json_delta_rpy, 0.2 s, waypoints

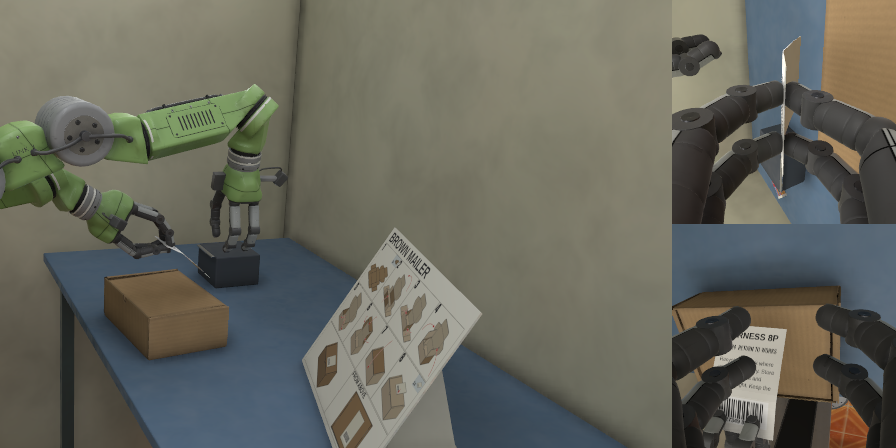R 622 -76 206, 0 24 -97, 0 -97 -24, 39, tips 18 -28 147, 18 28 147, -18 28 147, -18 -28 147. L 510 -19 187, 87 1 -50, -50 0 -87, 0, tips 18 5 146, 18 -6 147, -18 -6 145, -18 5 145. Base. Camera 75 -1371 603, 50 83 -25, 87 -49 9

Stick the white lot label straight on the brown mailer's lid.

{"right": {"position": {"x": 0.2, "y": 0.4, "z": -0.1}, "thumb": {"thumb_x": 0.0, "thumb_y": -0.2, "thumb_z": 0.1}, "index": {"index_x": 0.0, "index_y": 0.3, "index_z": 0.1}, "middle": {"middle_x": 0.0, "middle_y": 0.3, "middle_z": 0.1}, "ring": {"ring_x": 0.0, "ring_y": -0.4, "ring_z": -0.1}}, "left": {"position": {"x": 0.3, "y": 0.6, "z": -0.1}, "rotation": {"roll": -0.1, "pitch": 0.1, "yaw": -0.1}, "thumb": {"thumb_x": 0.0, "thumb_y": -9.7, "thumb_z": -4.7}, "index": {"index_x": 0.0, "index_y": 17.4, "index_z": -9.0}, "middle": {"middle_x": 0.0, "middle_y": 14.6, "middle_z": -7.8}, "ring": {"ring_x": 0.0, "ring_y": -11.0, "ring_z": -5.0}}, "base": {"forward": -0.4, "left": -0.4, "turn_left": 0.0}}
